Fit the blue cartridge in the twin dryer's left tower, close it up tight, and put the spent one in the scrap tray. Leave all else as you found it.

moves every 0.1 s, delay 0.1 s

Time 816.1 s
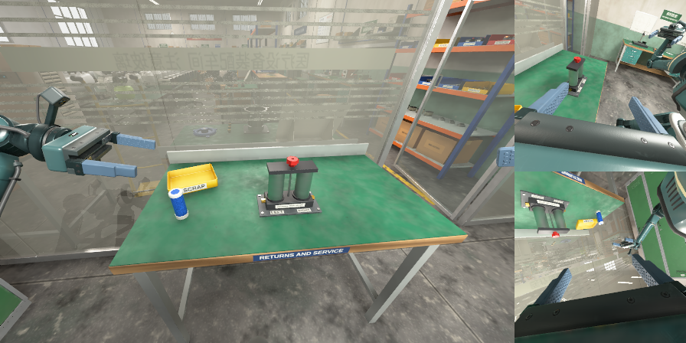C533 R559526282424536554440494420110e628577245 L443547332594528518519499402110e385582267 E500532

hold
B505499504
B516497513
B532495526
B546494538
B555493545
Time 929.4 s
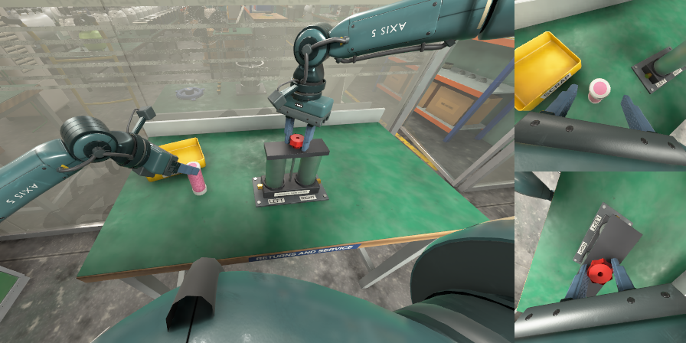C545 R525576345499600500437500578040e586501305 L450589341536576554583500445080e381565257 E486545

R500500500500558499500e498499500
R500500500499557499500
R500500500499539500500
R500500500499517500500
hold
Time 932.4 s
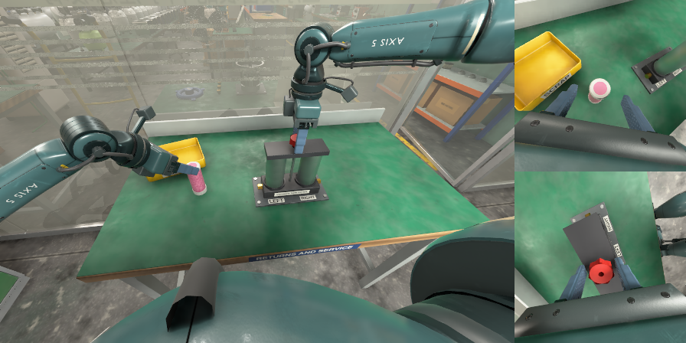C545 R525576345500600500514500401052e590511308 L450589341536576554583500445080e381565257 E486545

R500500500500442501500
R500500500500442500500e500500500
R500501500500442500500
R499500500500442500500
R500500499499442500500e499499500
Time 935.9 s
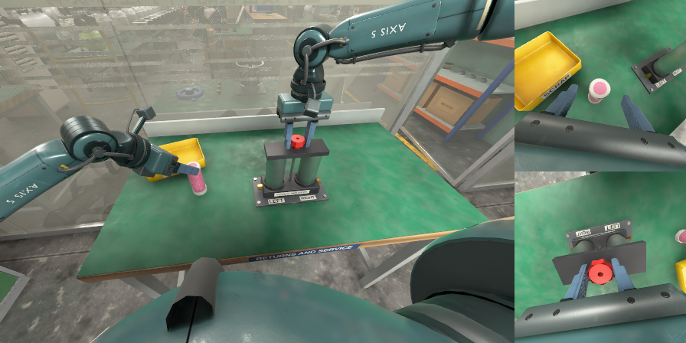C545 R525576345500600500400500496040e586501305 L450589341536576554583500445080e381565257 E486545

R500500501500558499500
R500500501500559499500e499500501
R500500501500558499500e499500501
R500500501500558499500e500502501
R500500500500558499500e498498500
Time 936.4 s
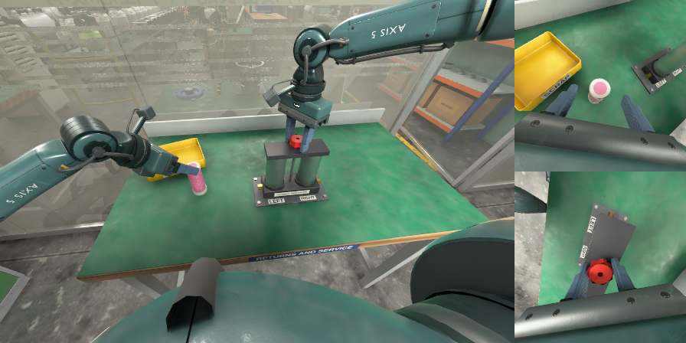C545 R525576345499600500454500589040e586501305 L450589341536576554583500445080e381565257 E486545

R500500500499557499500
R500500500499540499500
R500500500499518500500
hold
hold
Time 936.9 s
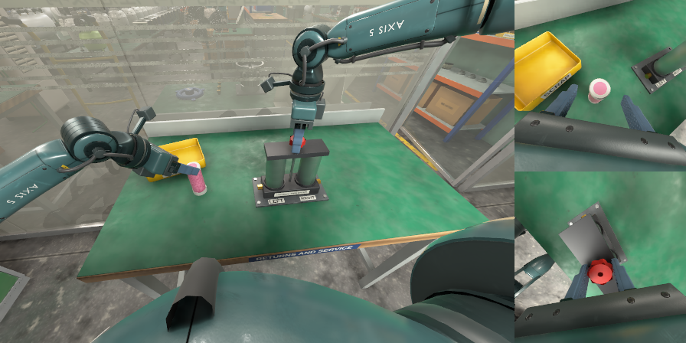C545 R525576345500600500519500598040e584499304 L450589341536576554583500445080e381565257 E486545

R500500499499500500511
hold
R500500500
hold
R500500500500498500500
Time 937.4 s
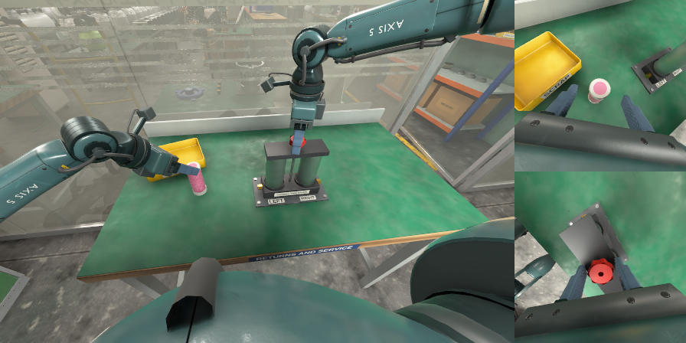C545 R525576345500600500520500598051e584499304 L450589341536576554583500445080e381565257 E486545

R500500500500481500500e504506502
R500500500500459500500
R501500500500446500500e508513504
R501500500500443500500
R501500500500443500500
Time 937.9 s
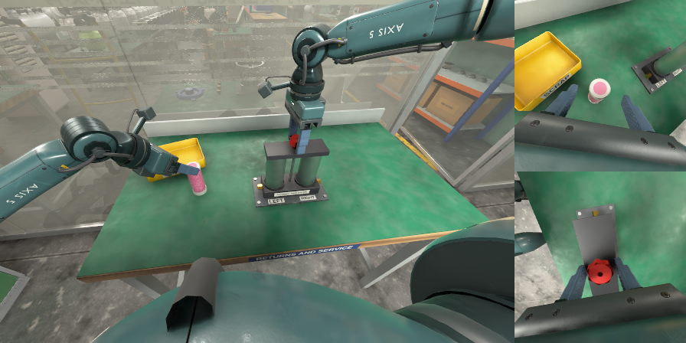C545 R525576345500600500462500593051e587503306 L450589341536576554583500445080e381565257 E486545

R501500500500442501500e507512504
R501500500500442501500
R501501500500442500500e506513504
R500500501500442500500
R500500500500442500500
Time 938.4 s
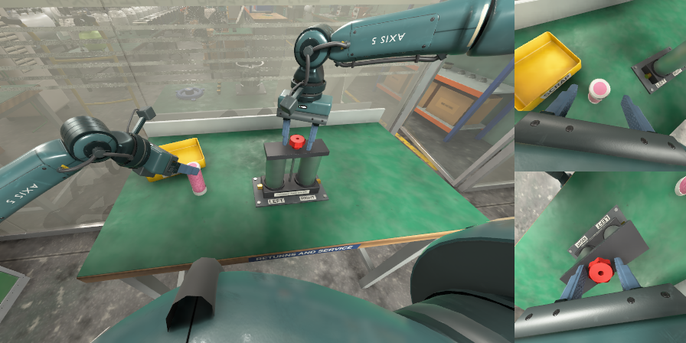C545 R525576345500600500401500515051e590509308 L450589341536576554583500445080e381565257 E486545

R501500501500442500500e503509503
R500500500500442500500e501504501
R500500501500442500500
R500500500500442500500
R500500500500442500500e499498500
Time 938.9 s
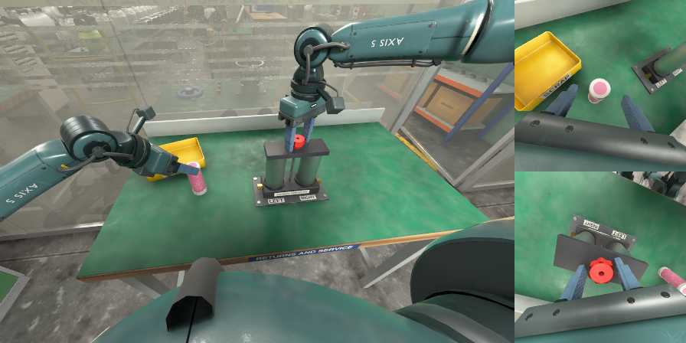C545 R525576345500600500437500422051e590511308 L450589341536576554583500445080e381565257 E486545

R500500501499443500500
R500500501499442500500
R500500500500442501500e499499500
R500500500500442501500
R499500500500442500500
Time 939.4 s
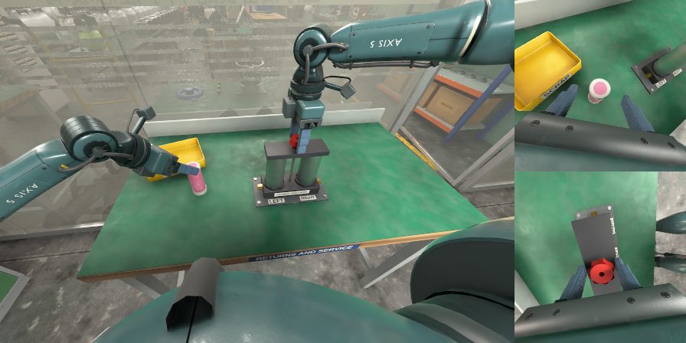C545 R525576345500600500524500403051e590511308 L450589341536576554583500445080e381565257 E486545

R499500500500442500500e498500501
R500500500500442500500
R500500499500442500500
R500500500499442500500e499499500
R500500500499442500500
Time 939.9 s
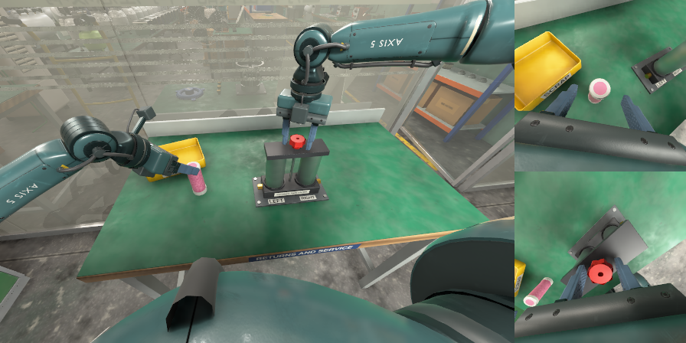C545 R525576345500600500596500471051e590511308 L450589341536576554583500445080e381565257 E486545

R499500500500444500500
R500500499500461500500
R500500500500483500500
R500500500500496500500
R500500500500500500477
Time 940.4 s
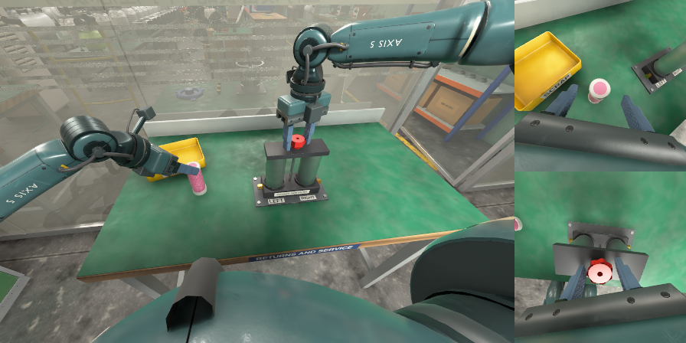C545 R525576345500600500589500546051e590511308 L450589341536576554583500445080e381565257 E486545

hold
hold
hold
R500500501500501500500
R500500501500518500500
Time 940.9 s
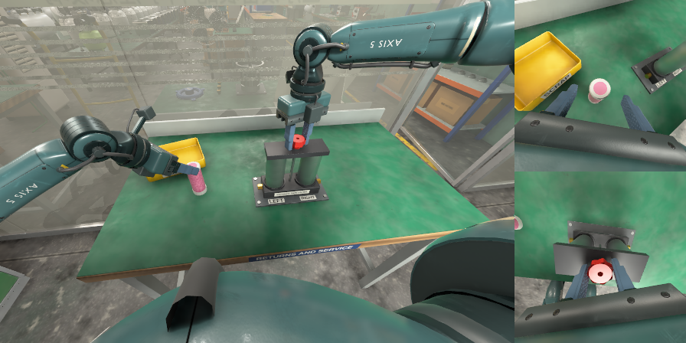C545 R525576345500600500589500546040e590512308 L450589341536576554583500445080e381565257 E486545

R500500501500540500500e499496499
R500500501500553500500
R500500501500556500500
R500500501500557500500e496491497
R500500501500557499500
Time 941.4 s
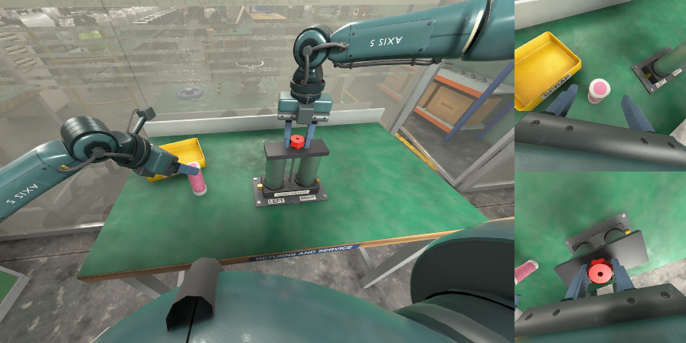C545 R525576345500600499598500482040e589509308 L450589341536576554583500445080e381565257 E486545

R500500501500557499500
R500500501500557499500e495490497
R500500501500557499500
R500500501500557499500
R499500501500557499500e493490497
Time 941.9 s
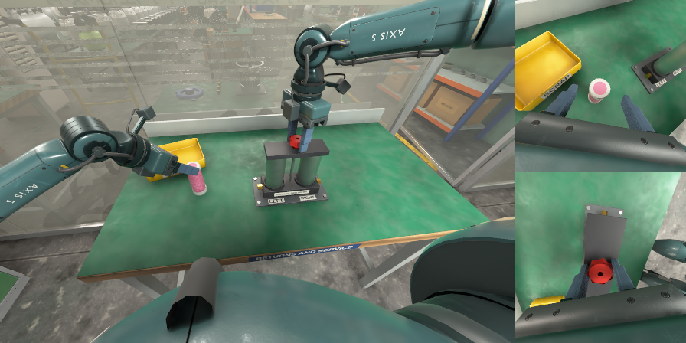C545 R525576345499600500528500404040e587502305 L450589341536576554583500445080e381565257 E486545

R500500501500558499500e498498500
R499500501500558500500
R500500501500557500500e499499500
R500500501500557500500e499500500
R500500501500557500500e501503501
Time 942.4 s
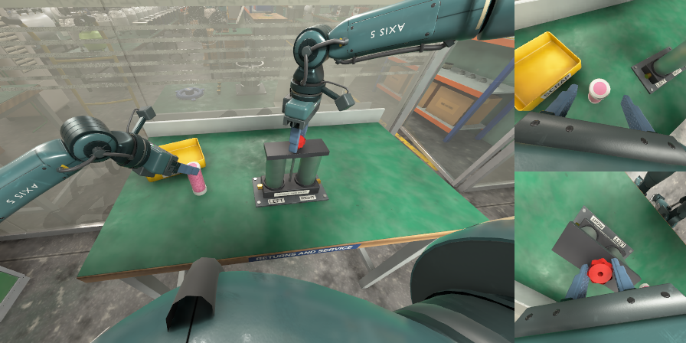C545 R525576345500600500433500426040e586501305 L450589341536576554583500445080e381565257 E486545

R500500501500558500500e499500500
R500500501500558499500e500501501
R500500501500557499500e499500501
R500500500500556499500e500501501
R500500501500540499500e501503501
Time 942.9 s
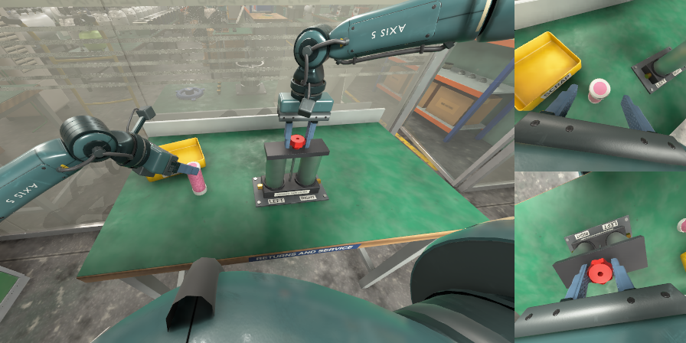C545 R525576345499600500401499516040e586502305 L450589341536576554583500445080e381565257 E486545

R500500500500519499500
R500500500
R500500500500503500500
hold
R500500500500506500500
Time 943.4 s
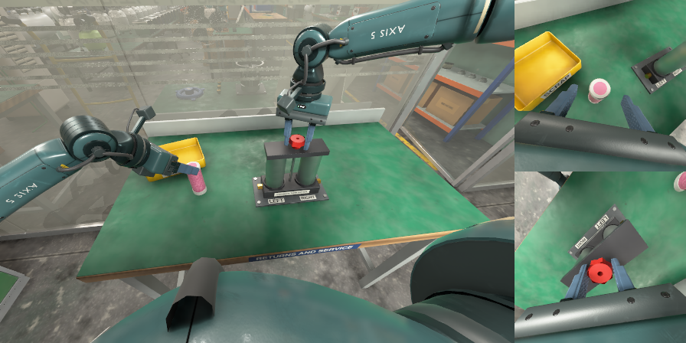C545 R525576345500600500408500539040e587502305 L450589341536576554583500445080e381565257 E486545

R500500500500510500500
R500500500500512500500
R500500500500513500500
R500500500500510500500
hold
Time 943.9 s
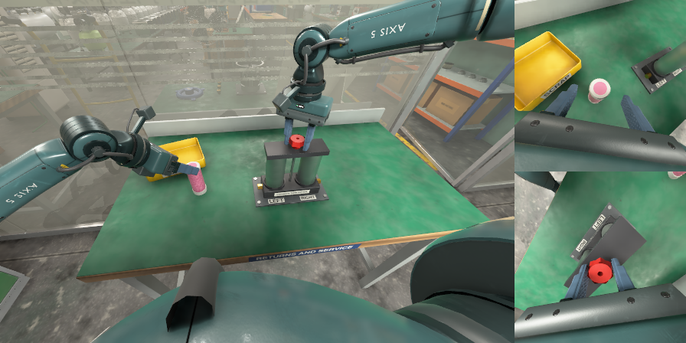C545 R525576345500600500415500553041e586501305 L450589341536576554583500445080e381565257 E486545

hold
R500500500500508500500
R500500500500515500500
R500500500500519500500e498498500
R500500500500518500500e501502501
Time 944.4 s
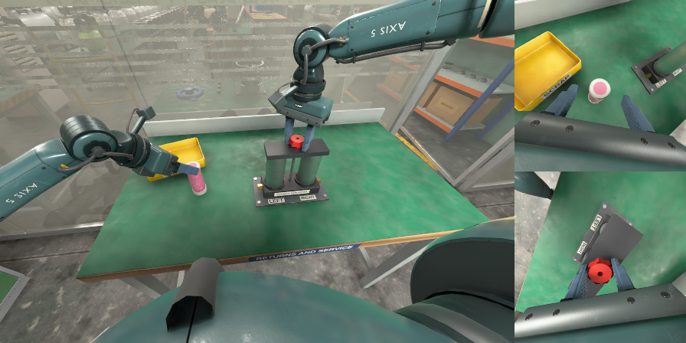C545 R525576345500600500426500567040e586500304 L450589341536576554583500445080e381565257 E486545

R500500500500512500500
R500500500500507500500
hold
hold
R500500500500504500524
hold
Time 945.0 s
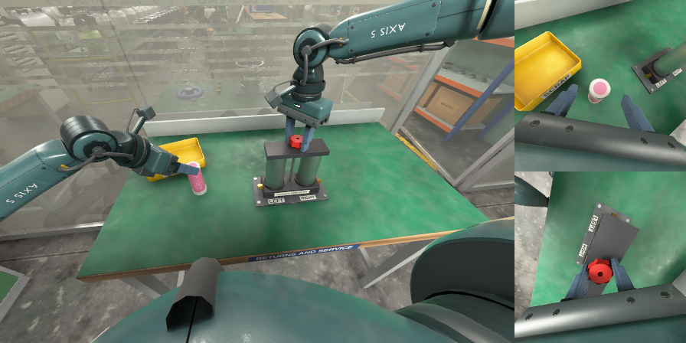C545 R525576345500600500431500572039e586501305 L450589341536576554583500445080e381565257 E486545

hold
hold
hold
hold
R501493500 L502506502500500500479
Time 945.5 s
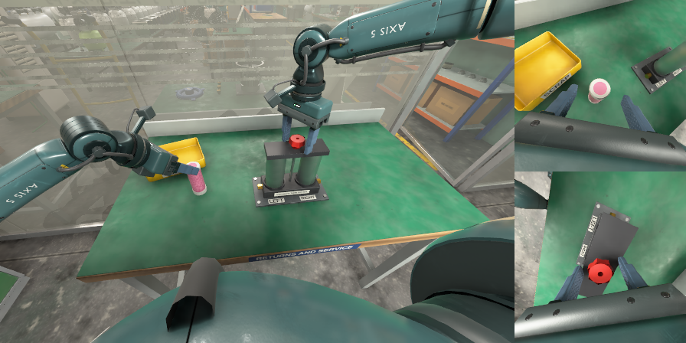C545 R525576345500600500433500575063e586501305 L450589341536576554583500445080e381565257 E486545

R501480500 L505517507
R505470500502498500506 L508528511
R512468500505495499500e514492486 L510536515
R520474499509493499500 L510535514
R525484500512491500500 L508528511
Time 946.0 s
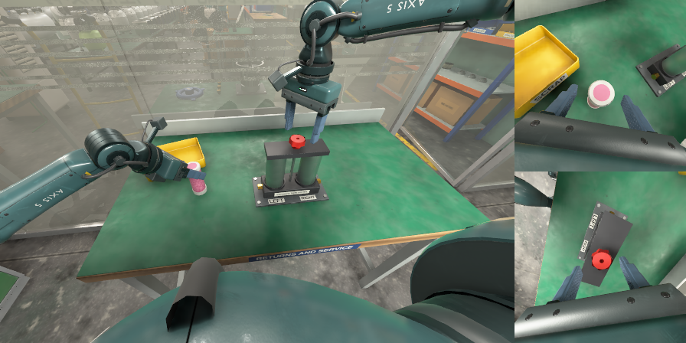C545 R527566345500600503431498573069e589498301 L453599345536576553583499445080e385570260 E486545

R529491499514490499500 L505517506501500500460
R530494500514489499500 L502507503501500500465
R530493500514489499500
R531493499515489499500
R530493499515489499500e538529474 L500500500
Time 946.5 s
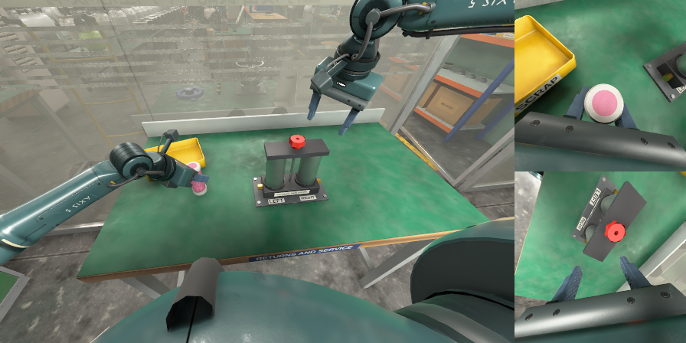C545 R543560345497596529418481554069e610503285 L455608348536576554583500444041e388574261 E486545

R530493499514489499500e536537475
R530492499514490499500
R529493499514490499500
R525494499512491499500
R519496499509493499500
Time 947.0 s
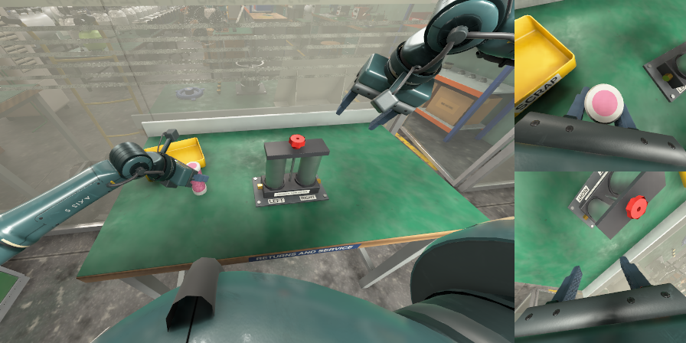C545 R557556344491586550410471533069e624521275 L455607348536576554583500444040e388573261 E486545

R512497499505496499500
hold
hold
R500500500500500500500
hold
